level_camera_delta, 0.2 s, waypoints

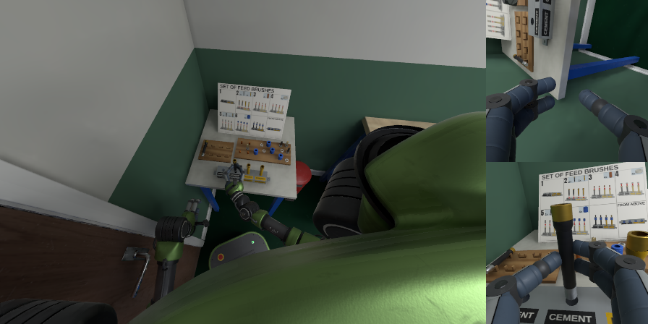R -41 738 399, 1 0 100, 100 1 -1, 9, tips 0 -13 144, 12 13 146, -12 13 146. L -208 731 192, 5 66 75, -4 75 -66, 26, tips 0 22 145, 12 -21 147, -12 -21 147. Base. Head -22 60. Camera 845, 0 86 50, 100 0 0

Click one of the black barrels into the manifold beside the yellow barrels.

R500515500500500500491t500527485i500473485m500474486 L500500500500500500501t500500500i500500500m500500500 B500500500 E501499
